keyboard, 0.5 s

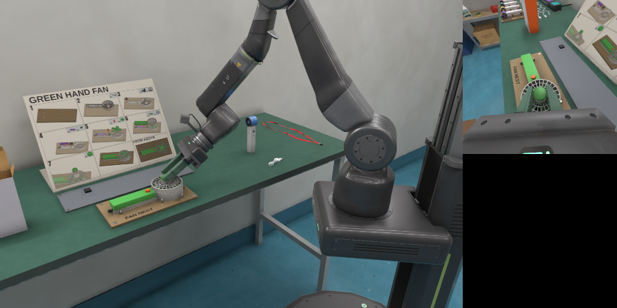R -183 462 893, -74 61 -29, -37 0 93, 27. Base. Camera 1335, 0 41 91, 100 0 0

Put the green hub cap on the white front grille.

> r1 z15
